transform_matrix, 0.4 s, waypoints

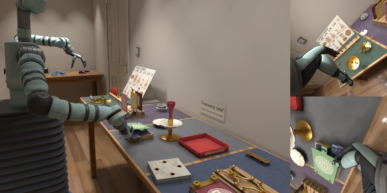R 432 -419 865, 65 74 -18, 0 -23 -97, 0, tips 15 33 103, 18 43 105, 6 42 104. L 378 413 1105, 0 0 -100, -100 0 0, 81, tips 13 10 103, 18 -89 104, 3 -90 105. Base. Camera -22 -1409 1289, 46 86 -23, 88 -47 0
right matrix: 0.759 0.002 0.651 0.432 -0.633 -0.233 0.739 -0.419 0.154 -0.972 -0.175 0.865; gripper: 0.000; thumb: 0.015 0.033 0.103; index: 0.018 0.043 0.105; middle: 0.006 0.042 0.104
left matrix: -0.001 -1.000 -0.001 0.378 -1.000 0.001 0.001 0.413 -0.001 0.001 -1.000 1.105; gripper: 0.081; thumb: 0.013 0.010 0.103; index: 0.018 -0.089 0.104; middle: 0.003 -0.090 0.105
base: 0.000 0.000 0.000

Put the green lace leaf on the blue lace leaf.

right matrix: 0.759 0.005 0.651 0.434 -0.633 -0.232 0.739 -0.420 0.155 -0.973 -0.173 0.865; thumb: 0.018 0.062 0.087; index: 0.016 0.023 0.094; middle: 0.004 0.033 0.098
left matrix: -0.001 -1.000 0.001 0.378 -1.000 0.001 0.001 0.413 -0.001 -0.001 -1.000 1.105
base: -0.001 -0.001 0.000
